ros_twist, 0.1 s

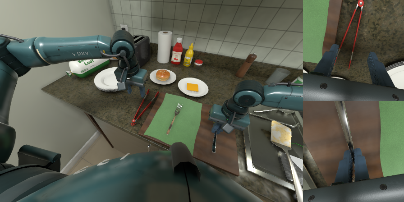R 381 -199 72, -1 -1 -100, 21 98 -1, 6. L 434 161 168, 16 -2 -99, 14 99 0, 54. Base. Camera 107 17 490, 66 15 -73, 22 -98 0

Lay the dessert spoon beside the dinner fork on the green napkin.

right_twist: {linear: {x: 0.074, y: 0.263, z: 0.009}, angular: {x: 0.00, y: 0.00, z: 0.00}}
right_gripper: {position: 0.000}
left_twist: {linear: {x: -0.158, y: -0.088, z: -0.143}, angular: {x: -0.06, y: -0.25, z: -0.20}}
left_gripper: {position: 0.026}
cmd_vel: {linear: {x: 0.000, y: 0.000}, angular: {z: 0.00}}
